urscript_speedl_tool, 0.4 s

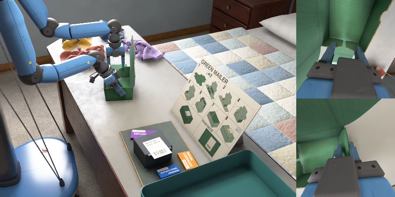R -124 974 1474, 53 85 5, 10 -1 -99, 27. L -166 938 1666, 0 100 1, -99 0 -11, 64. Base. Camera 1022, 0 57 82, 100 -1 0

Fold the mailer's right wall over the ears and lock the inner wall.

speedl(in_tool([0.001, 0.025, -0.004, -0.23, -0.01, -0.14]), a=5) # right
rq_move(212) # right
speedl(in_tool([0.000, 0.000, 0.000, 0.00, 0.00, 0.00]), a=5) # left
rq_move(83) # left
set_base([0.000, 0.001, 0.002])
